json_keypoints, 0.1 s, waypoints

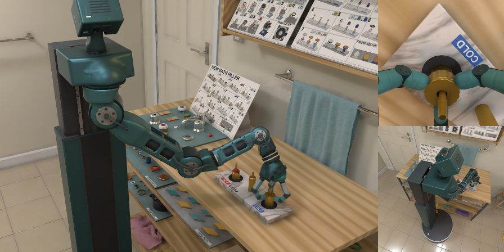R 333 500 49, 0 0 -100, -97 -25 0, 34, tips 0 -25 135, 23 13 135, -21 12 135. Base. Camera 1197 -385 899, -77 48 -42, 52 85 1
{"arm": {"points": [333.5, 499.5, 169.1, 359.2, 506.9, 49.0, 306.8, 493.3, 49.2], "thumb": [0.0, -25.0, 134.8], "index": [23.1, 13.3, 135.1], "middle": [-21.0, 12.1, 135.4]}, "base": [0.0, 0.0, 0.000]}

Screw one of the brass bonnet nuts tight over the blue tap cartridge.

{"arm": {"points": [333.2, 500.3, 169.9, 352.1, 495.0, 49.9, 314.0, 504.9, 49.9], "thumb": [0.0, -11.3, 126.7], "index": [2.5, 1.9, 120.6], "middle": [-1.2, 0.6, 120.0]}, "base": [0.0, 0.0, -0.001]}
